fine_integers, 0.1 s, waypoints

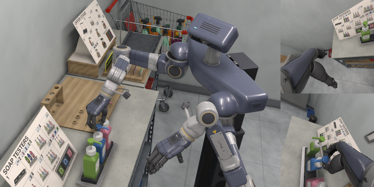R 498 -60 238, 0 3 -100, 89 45 1, 20, tips 14 28 124, 24 64 125, 6 63 125, -10 43 56, -22 42 51. L 348 351 381, 0 0 -100, -100 0 0, 96, tips 15 12 123, 21 -106 124, 4 -106 125, -13 -107 122, -28 -104 102. Base. Camera 745 1159 1286, -27 -77 -57, -95 29 6
49768,-5998,23833,-16363,-26612,-365,2036,1386,2809,12389,2441,6351,12476,593,6339,12458,-1008,4264,5602,-2203,4217,5097,34823,35089,38079,22197,-22186,0,9600,1503,1199,12308,2110,-10566,12424,399,-10619,12530,-1255,-10691,12154,-2815,-10436,10223,0,0,0

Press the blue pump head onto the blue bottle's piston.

49720,-5994,23724,-16358,-26591,-158,803,1344,2738,12392,2442,6403,12477,595,6341,12461,-970,4125,5747,-2167,4222,5111,34894,35059,38086,22201,-22193,-3,9600,1503,1199,12309,2110,-10565,12424,399,-10618,12530,-1255,-10691,12154,-2815,-10436,10223,-2,-26,-2
